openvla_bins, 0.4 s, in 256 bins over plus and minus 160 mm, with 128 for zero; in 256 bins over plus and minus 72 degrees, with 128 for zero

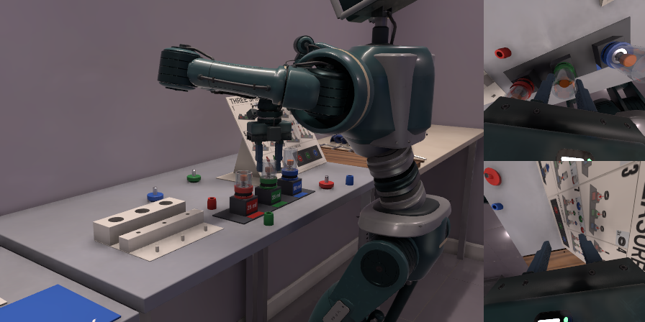R 208 -187 1679, 0 98 22, -80 -13 59, 54. L 72 15 1302, 0 98 22, 95 -6 30, 41. Base. Camera 406, 0 -98 -22

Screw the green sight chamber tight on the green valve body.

128 128 128 128 128 128 125 128 128 128 128 127 128 124 128 128 128
